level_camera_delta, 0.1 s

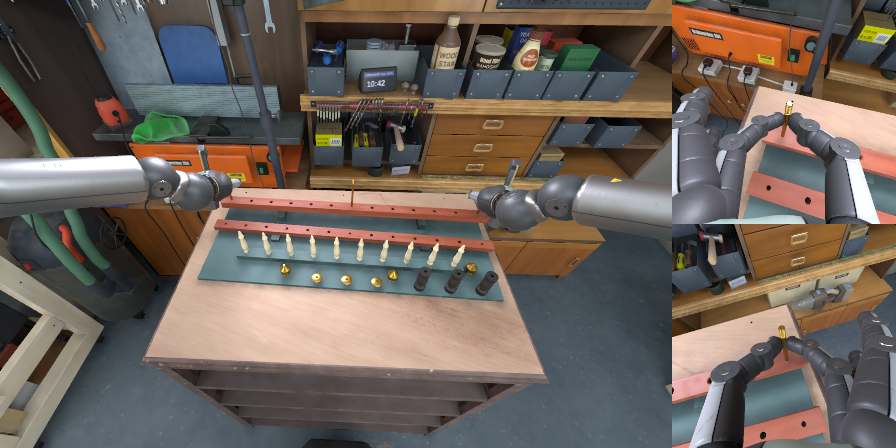R 397 517 563, 24 57 78, 96 0 -29, 1, tips 0 -10 145, 23 80 145, 0 9 146, -23 80 145. L -309 518 621, -11 58 81, 99 0 13, 1, tips 0 12 145, 23 -78 145, 0 -6 146, -23 -78 145. Base. Head 3 48. Camera 646, 0 74 67, 100 0 0

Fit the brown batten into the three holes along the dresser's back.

R499493505500500500499t500506497i500500500m500491496r500500500 L499493503500500500499t500494498i500500500m500509495r500500500 B500500500
